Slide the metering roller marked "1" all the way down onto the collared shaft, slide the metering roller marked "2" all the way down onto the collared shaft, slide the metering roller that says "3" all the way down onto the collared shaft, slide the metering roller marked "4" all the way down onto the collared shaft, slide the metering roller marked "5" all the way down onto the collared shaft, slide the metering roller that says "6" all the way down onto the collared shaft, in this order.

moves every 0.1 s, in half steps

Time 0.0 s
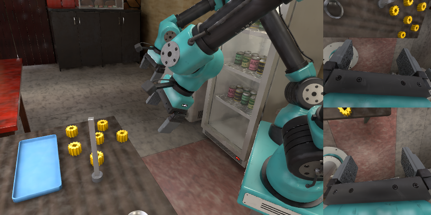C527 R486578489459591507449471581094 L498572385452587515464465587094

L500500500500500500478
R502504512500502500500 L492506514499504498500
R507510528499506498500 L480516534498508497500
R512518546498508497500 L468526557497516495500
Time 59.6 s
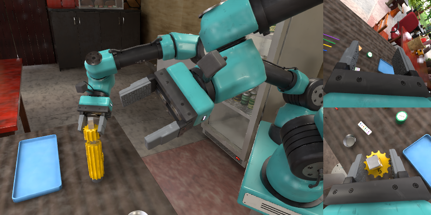C527 R448594393497562422400500504049 L489539323415531457447450569072

R500528500
R500524500
R500516500
R500510500500500500517
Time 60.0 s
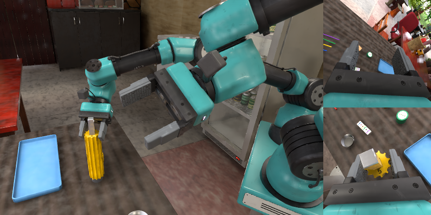C527 R448599393496560420400500504049 L489539323415531457447450569072

hold
hold
hold
hold
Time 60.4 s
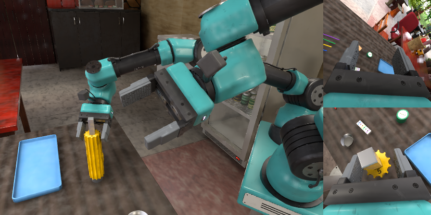C527 R448600393496560420400500504066 L489539323415531457447450569072

hold
R501486518500500500506
R501472538
R499472551504502500500
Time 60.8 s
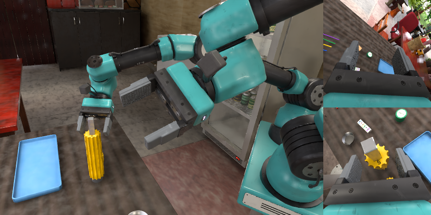C527 R448596399496560420400500505072 L489539323415531457447450569072

R499482556510506497500
R495508567517510497500
R487534579525514495500
R486556572529514495500
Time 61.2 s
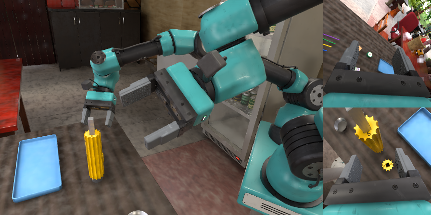C527 R447598412493569428401502512072 L489539323415531457447450569072

R486570561532514496500
R487584542532512496500
R488588523530508497500
R491572505524504498500
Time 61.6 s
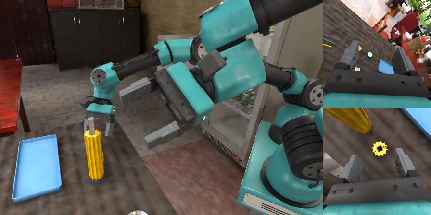C527 R443617422490585449402501521072 L489539323415531457447450569072

R494550494515502498500
R496528493
R498510497503500501500
hold
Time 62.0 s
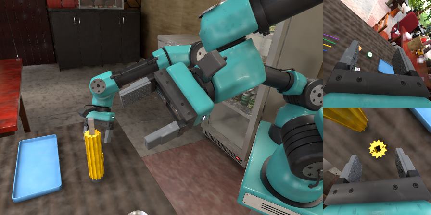C527 R443622421490588453402500521072 L489539323415531457447450569072

hold
R499518494
R498536488
R497552483
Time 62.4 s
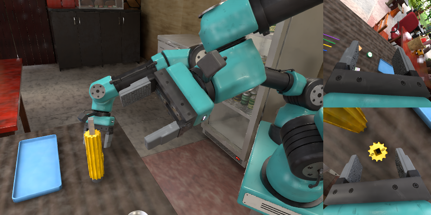C527 R442627419490588453402500521072 L489539323415531457447450569072

R496554481
R497552483
R498540488500500500490
R498530492
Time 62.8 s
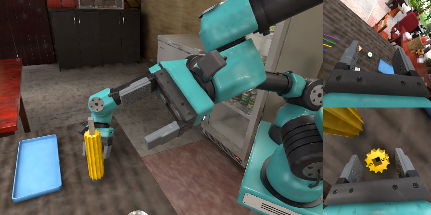C527 R442638416490588453402500521066 L489539323415531457447450569072

R501524493
R500512496
R499504498
hold
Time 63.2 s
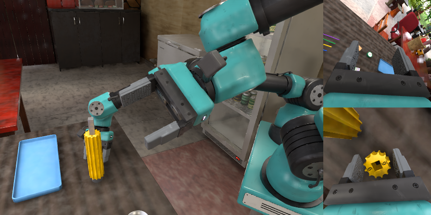C527 R442640415490588453402500521062 L489539323415531457447450569072

R500500500500500500478
hold
hold
hold
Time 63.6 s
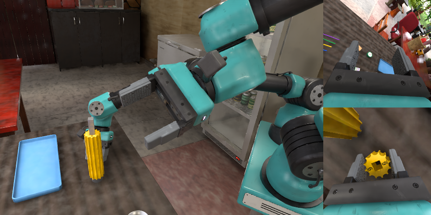C527 R442640415490588453402500521048 L489539323415531457447450569072

hold
hold
R498476505
R498450513
R499426526500498500500
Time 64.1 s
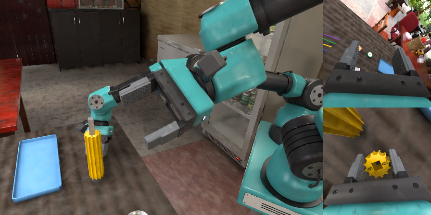C527 R441633417490588453402500521048 L489539323415531457447450569072

R500414537500494500500
R502402536500492500500
R503400526500494500500
R506400510500494500500
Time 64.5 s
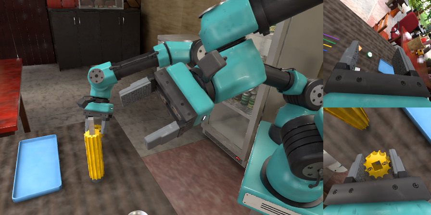C527 R442611424492588453401500516048 L489539323415531457447450569072

R508398498500494500500
R508400486500494500500
R509400479499494498500
R510402469499492498500
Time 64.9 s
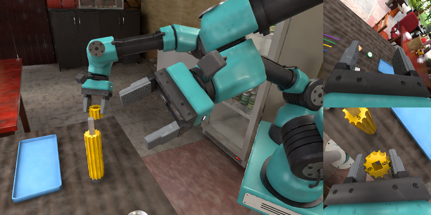C527 R444592421494588452401500512048 L489539323415531457447450569072

R513408458500492500500
R515420445500492500500
R516436438500492500500
R513466442500494500500
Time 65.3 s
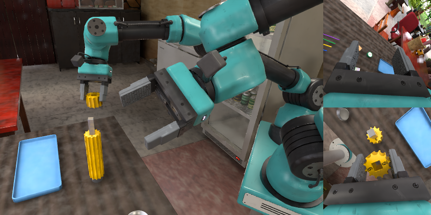C527 R447574410497588452400500506048 L489539323415531457447450569072

R510486453500496500500
R504498475
hold
hold
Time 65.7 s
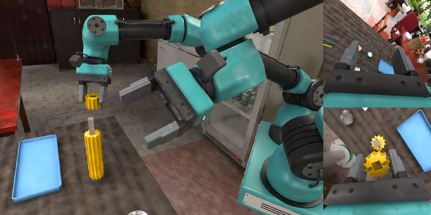C527 R448572404498588452400500504048 L489539324415531457447450569072

hold
R498502480
R499506462
R500510459
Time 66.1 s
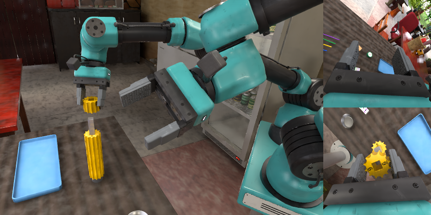C527 R448573398498588452400500505048 L489539323415531457447450569072

R498508469
R500510475
R499512487
R499514494
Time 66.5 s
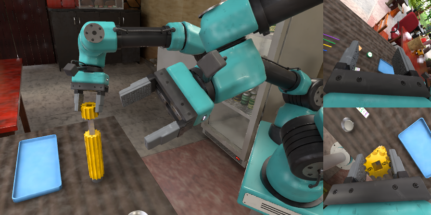C527 R448576394498588452400500504048 L489539324415531457447450569072

R499514498
R500514500
R501512502
R500514500
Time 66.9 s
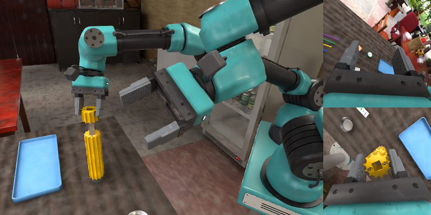C527 R448579394498588452400500504048 L489539323415531457447450569072

R500516500
R500510500
hold
hold
R500516500500500500509
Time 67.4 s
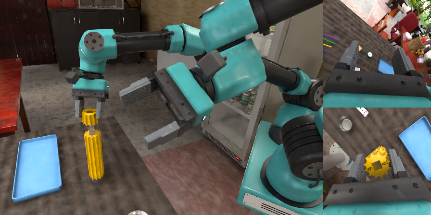C527 R448580394498588452400500505048 L489539323415531457447450569072

R500530500
R500538500
R500536500
R500532500
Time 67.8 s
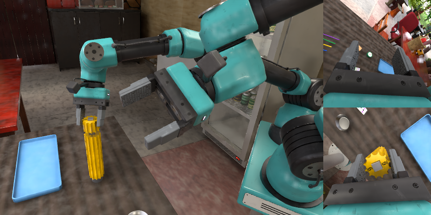C527 R448587394498588452400500504049 L489539323415531457447450569072

R500526500
R500516500
R500508500500500500517
hold
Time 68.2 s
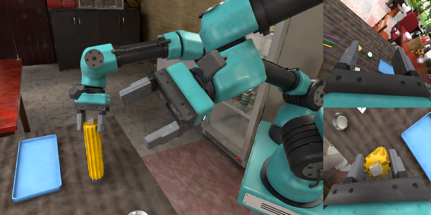C527 R448592394497588452400500505049 L489539323415531457447450569072

hold
R500504500
hold
hold
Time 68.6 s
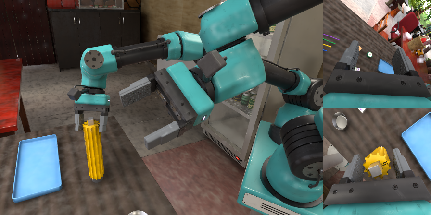C527 R448592394498588452400500505065 L489539323415531457447450569072

hold
hold
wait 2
R501482511500500500506
R501460522
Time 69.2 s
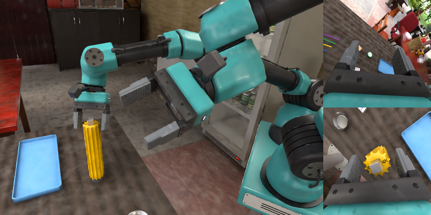C527 R448591394498588452400500505072 L489539323415531457447450569072

R501436534
R502426540
R502420545
R500426541
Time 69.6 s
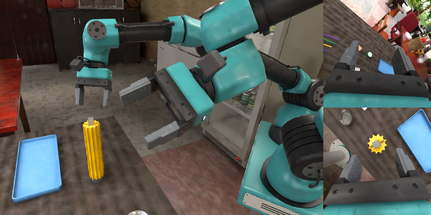C527 R448573404498588452400500505072 L489539323415531457447450569072

R500444532
R501460522
R500482509
hold
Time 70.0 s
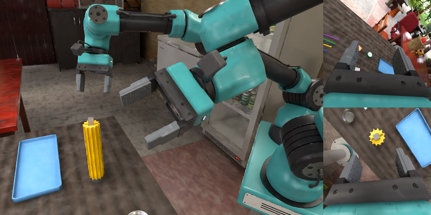C527 R449566408498588452400500505072 L489539323415531457447450569072

R500500500
R500500500
hold
hold
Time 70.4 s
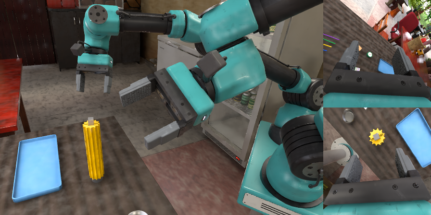C527 R449566408498588452400500505072 L489539323415531457447450569072

hold
hold
hold
hold
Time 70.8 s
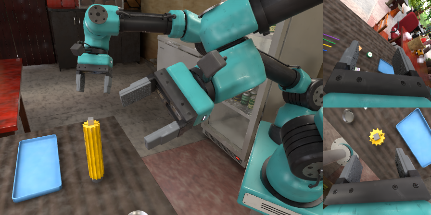C527 R449566408498588452400500505072 L489539323415531457447450569072

done
